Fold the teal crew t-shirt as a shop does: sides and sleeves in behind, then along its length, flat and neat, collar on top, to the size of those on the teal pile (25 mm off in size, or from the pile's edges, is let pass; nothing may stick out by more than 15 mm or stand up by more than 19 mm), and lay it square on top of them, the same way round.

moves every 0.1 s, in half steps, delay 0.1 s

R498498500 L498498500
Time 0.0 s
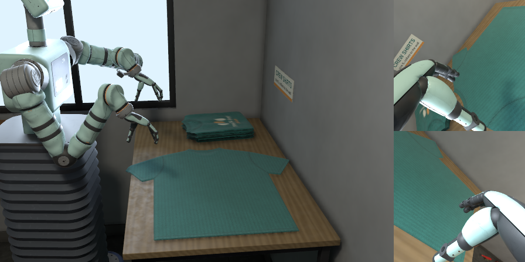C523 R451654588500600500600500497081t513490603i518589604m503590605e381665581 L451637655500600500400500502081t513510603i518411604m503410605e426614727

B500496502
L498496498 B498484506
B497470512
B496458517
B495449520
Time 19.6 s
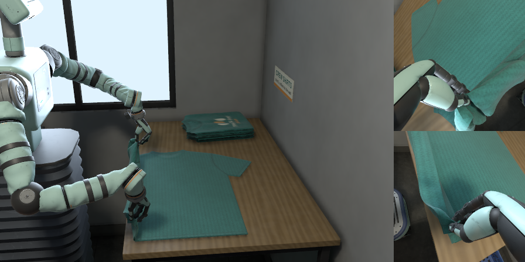C523 R448701533458591496568535564000t515536602i517547606m502547605e384654490 L438687655458591496410458492000t511470605i518461605m504459606e383628708

hold
hold
hold
R496498500 L496498500
R492498499 L492498499 B502500500
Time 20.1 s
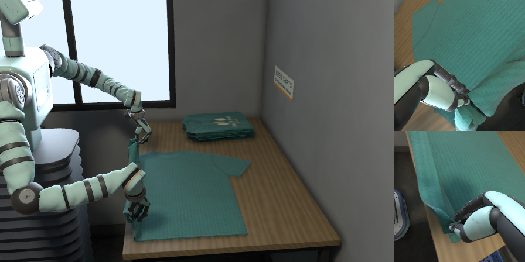C523 R448700533458591496569535564000t515536602i517547606m502547605e384654490 L438687655458591496410458492000t511470605i518461605m504459606e383628708

R488498499 L488496499 B505500500
R486498499 L486498499 B507500500
R484498497 L484500499 B508500500
R480498497 L480498499 B510500500
R476496498 L474496498 B511500500
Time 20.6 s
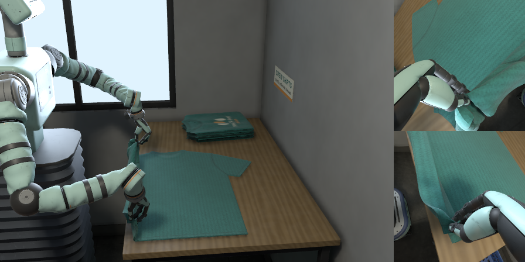C523 R448701532458591496569535564000t515536602i517547606m502547605e385654489 L438687655458591496410458492000t511470605i518461605m504459606e385627710

R472496498 L472496498 B512500500
R468498496e474504494 L470498498 B514500500
R468498496e472504496 L468498498 B515500501
R470498498 L470498496 B515500501
R468498498 L468498496 B516500500
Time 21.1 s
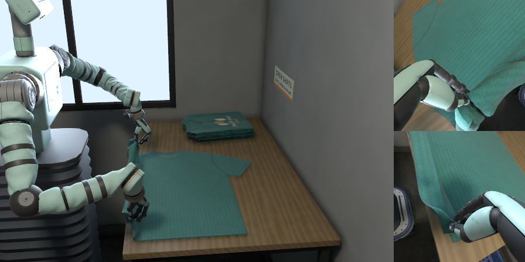C523 R447701533458591496569535564000t515536602i517547606m502547605e385655488 L437687655458591496410458492000t511470605i518461605m504459606e388627713

R466498498 L466496498 B516500500
R468496496 L466496498 B515500500
R468496496 L466498498 B515500500
R468498496 L468496498 B515500500
R470498498 L472498496 B514500500
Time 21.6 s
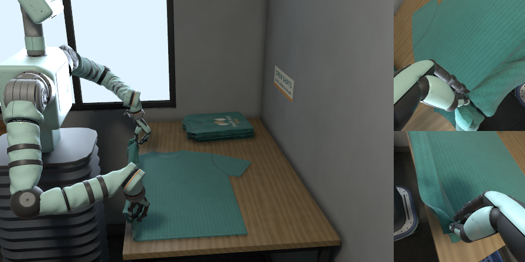C523 R447700533458591496569535564000t515536602i517547606m502547605e386654486 L437687655458591496410458492000t511470605i518461605m504459606e392626716

R474498498 L474498496 B512500500
R476498498e478502500 L476496498 B511500501
R478496498 L478496498 B510500501
R482498499 L482498499 B508500500
R486498497 L486498499 B506500500
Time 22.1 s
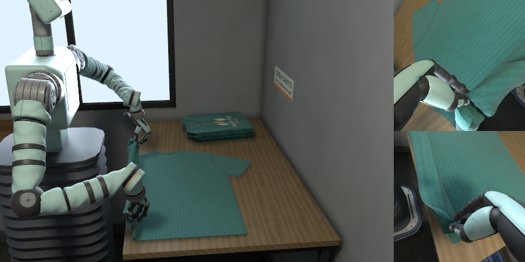C523 R448701533458591496568535564000t515536602i517547606m502547605e386654485 L437687655458591496410458491000t511470605i518461605m504459606e394626718

R490498497 L490498499 B504500500
R494498500
hold
L496496500
hold
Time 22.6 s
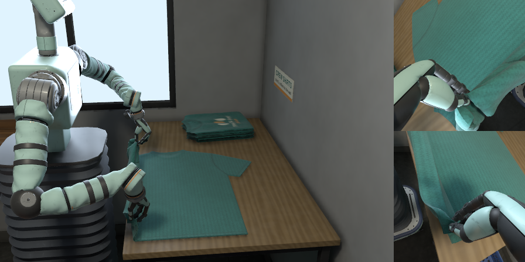C523 R447701533458591496568535564000t515536602i517547606m502547605e386653485 L437687655458591496410458491000t511470605i518461605m504459606e395626718

hold
hold
hold
hold
R502498500500500504500 L506498500500500504500
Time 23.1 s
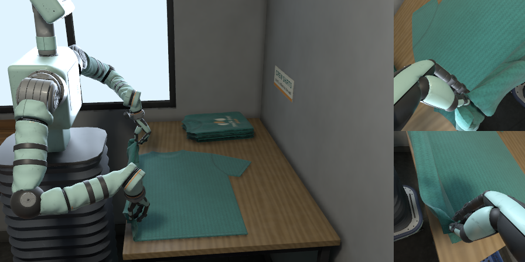C523 R447701533458591496568535564000t515536602i517547606m502547605e386653485 L437687655458591496410458491000t511470605i518461605m504459606e395626718

R506498500499500508500 L514502501499500508500
R510498501499500512500 L520504501499500512500
R512500499499500514500 L524504502499500514500
R512500499499500514500 L528506502499500516500
R512502501499500516500 L530510502499500518500
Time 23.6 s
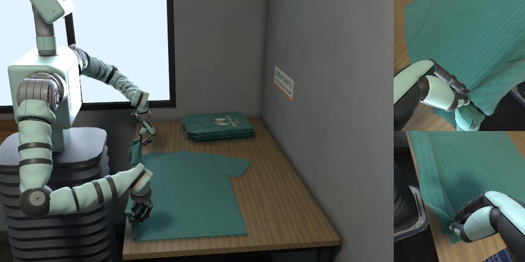C523 R450701533448585495564543564000t515536602i517547606m502547605e395652485 L443689656447585495415447492000t511470605i518461605m504459606e402626715

R514502501499500518500 L530512502499500518500
R514502501499500520500 L532514502499500520500
R516504501497500520500 L534518503499500520500
R516506501497500520500 L534520503499500520500
R514506501499500520500 L534520503498500522500
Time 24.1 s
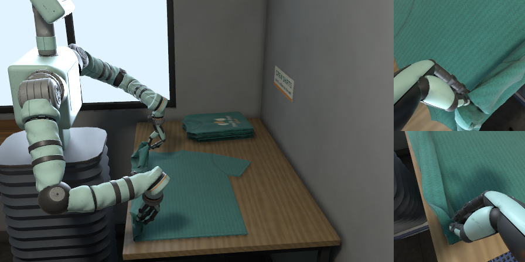C523 R454703533433574493554556563000t515536602i517547606m502547605e407651487 L452694656432573494428431493000t511470605i518461604m504459606e412629709

R512504501499500520500 L534522503498500522500
R512506501499500520500 L532526502499500520500
R512508501499502520500 L530528502499500518500
R510508501499500518500 L526530502499500518500
R508510501499500516500 L524528504499500516500
